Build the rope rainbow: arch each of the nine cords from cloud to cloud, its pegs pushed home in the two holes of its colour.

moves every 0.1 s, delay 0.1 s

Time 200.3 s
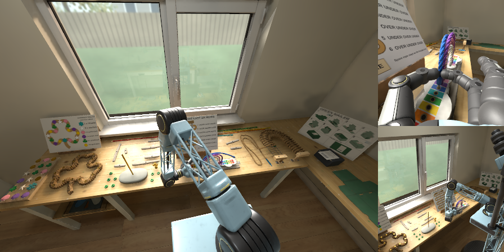C541 R531710387587503548548500413002t500485660i530594676m500510661r470594677e486594367

hold
R501501499t500513492m500482489
Rt500515491m500480487
Rt500516490m500477485
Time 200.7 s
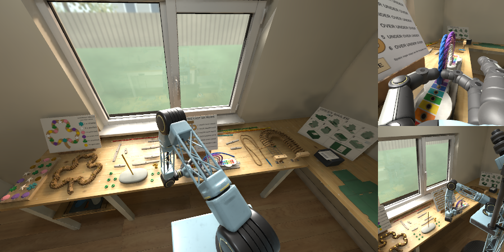C541 R531711387587503548548500412002t500485660i530594676m500510661r470594677e486594367

Rt500518488m500475483
Rt500519487m500473481
hold
hold
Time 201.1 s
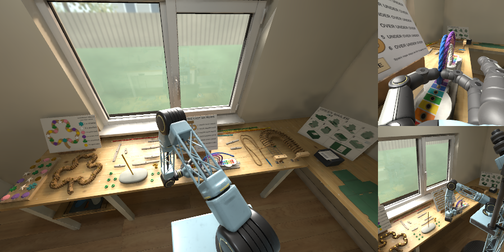C541 R531711387587504548548500412001t500485660i530594676m500509661r470594677e486594367

hold
hold
hold
R500501500
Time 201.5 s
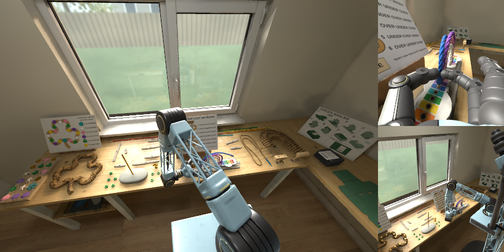C541 R531711387587504548548500412001t500485660i530594676m500509661r470594677e486594367

R499501500499500501500
R497501499
R496501499499500502500t500518488i500501500m500475483r500501499
R495501499499500503500t500516489i500502499m500477484r500502499
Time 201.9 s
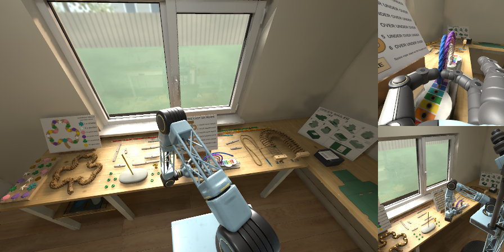C541 R530711387587505548548500412001t500485660i530594676m500510661r470594677e486594367

R496502499t500517489i500503499m500476484r500503498
R497505499499500502500t500517488m500475483r500503499
R497507499t500518488m500475482
R498507499t500518487m500474481
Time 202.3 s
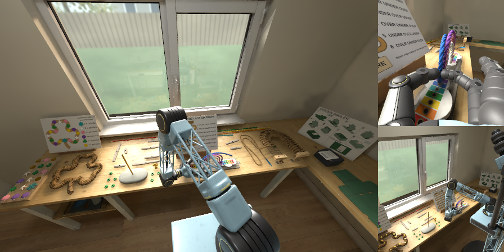C541 R529712387587508548548501412001t500485660i530597675m500510661r470597675e486592366

R499507499i500499500r500499500
R499507500t500519487i500499501m500473481
R499506500t500519486i500498501m500472480r500498501
R499504499
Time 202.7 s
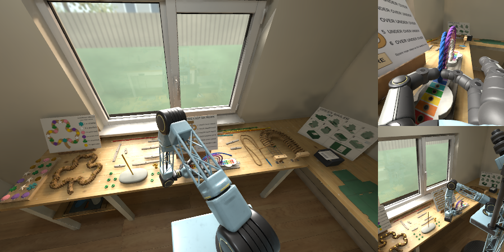C541 R529713387587508548548501412001t500485660i530597675m500510661r470597675e486594367

Rr500498501
hold
Ri500499500
hold
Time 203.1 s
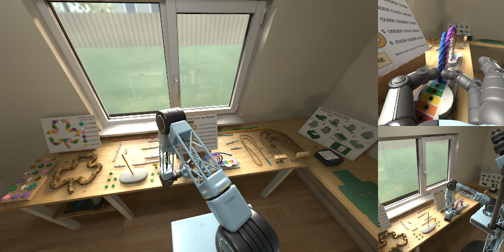C541 R529713387587508548548501412001t500485660i530595676m500510661r470595676e486594367

hold
hold
hold
hold
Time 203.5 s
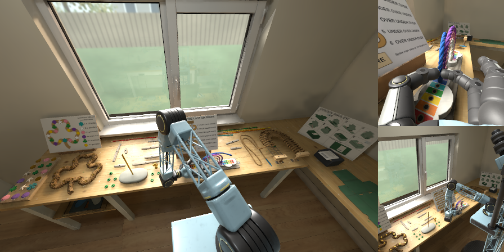C541 R529713387587508548548501412001t500485660i530594676m500510661r470594676e486594367

Rt500518487i500502500m500474481r500502499
Rt500509492i500511495m500487489r500512494
R500503500t500496497i500522488m500505496r500520488
Rt500489498i500522486m500514499r500526484
R499503499t500488499i500520486m500516500r500519487
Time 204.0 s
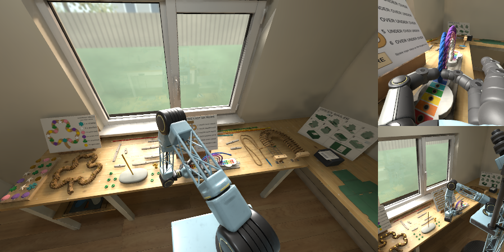C541 R529713387587508548548501412004t500484658i530610669m500511659r470608669e486594367

Rm500517501r500513490
Rt500496500i500509492m500508501
Ri500505496m500501500
Rm500498501r500501499
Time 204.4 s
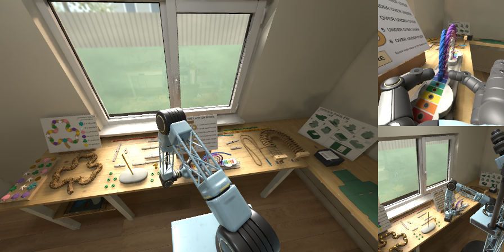C541 R529714387587508548548501412030t500474658i530622659m500527660r470624658e486595367

R500499500m500497500
R500498500
R500498500m500499500
R499498500
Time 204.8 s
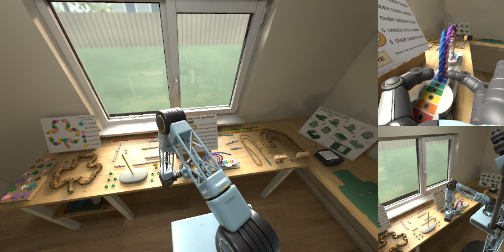C541 R529714387587509548548501412027t500474658i530625657m500524660r470625657e486594367

R497497498
R494494495500502500500
R492488491499505501500
R495480488499512504500e515476499
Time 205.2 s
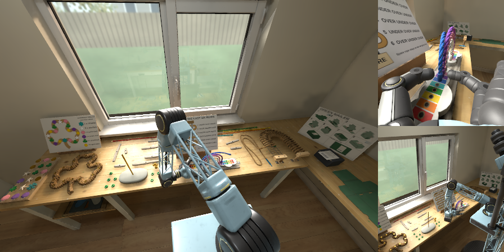C541 R527712386588509547547500412027t500474658i530625657m500524660r470625657e485593366

R501470483499521507500e530463501
R508461481499529509500e543453501
R516456480499535512500
R523456482500537514500
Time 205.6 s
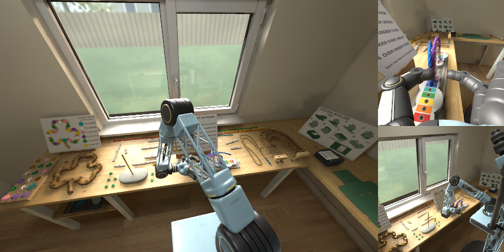C541 R527700378596518522522502402027t500474658i530625657m500524660r470625657e496578365

R528461486502537514500
R530465490504536513500
R533468494505536513500
R536471498507536513500e547458474
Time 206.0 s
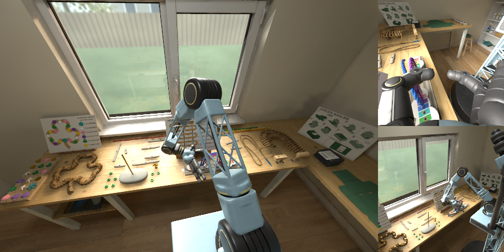C541 R538684371589537474471504404027t500474658i530625657m500524660r470625657e523556361

R539475502509536513500e529461467
R541480508512537512500e532469472
R545484514513538510500e544478480
R550489521514540508500e551487488
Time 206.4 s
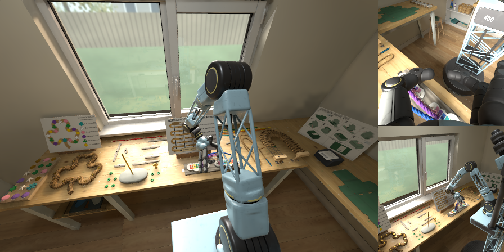C541 R553674371557557441426505433027t500474658i530625657m500524660r470625657e540540350

R550495527515541506500
R550502534514541503500
R551508539511542501500
R548516544508541500500
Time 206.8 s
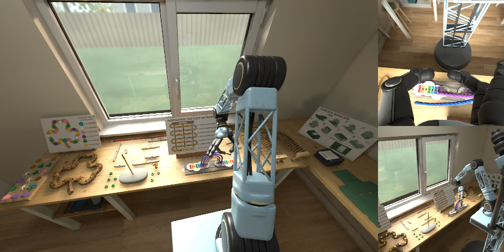C541 R572672382512574434401505487027t500474658i530625657m500524660r470625657e560537347

R545521546505540499500
R540526548503538499500
R536529548501537499500
R530531544500535499500
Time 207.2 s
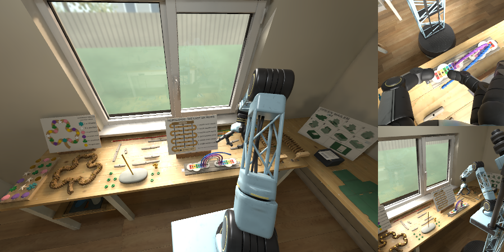C541 R592681405473579446414505551027t500474658i530625657m500524660r470625657e582555360

R524531539500532499500
R516527531501526499500
R510522523501520500500
R504516514501513500500
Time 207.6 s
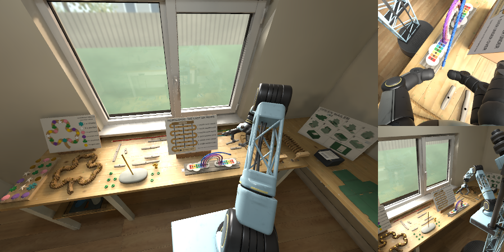C541 R600691419455580459441507580027t500474658i530625657m500524660r470625657e590566365

R501511508501507500500
R499506503501503500500
R499502501
hold
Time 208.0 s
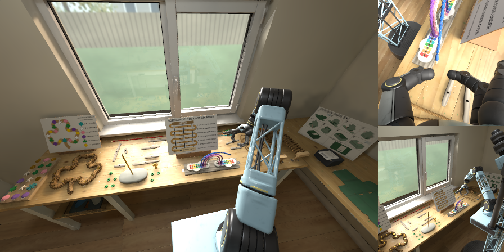C541 R602696424450580466452506587027t500474658i530625657m500524660r470625657e594570367

hold
R498502497500501500500
R495505495
R492508492500502499500
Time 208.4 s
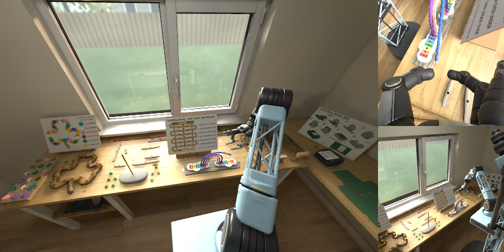C541 R601697423449580467452506588027t500474658i530625657m500524660r470625657e593570367

R489511490501502499500
R486514487501503500500
R485515486501503500500
R484516486501503499500
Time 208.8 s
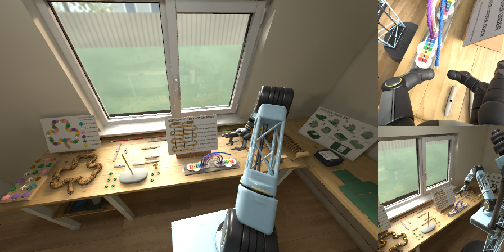C541 R596702419449580470456506590027t500474658i530625657m500524660r470625657e592567366

R484516486502503499500
R486516488e495496500
R488515490501502500500e495499502
R489514492
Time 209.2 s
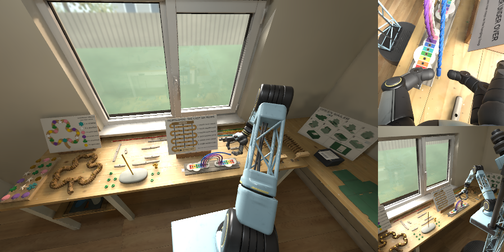C541 R590709413448581473459504591027t500474658i530625657m500524660r470625657e591566365

R491511494
R495508496
R497505499
hold
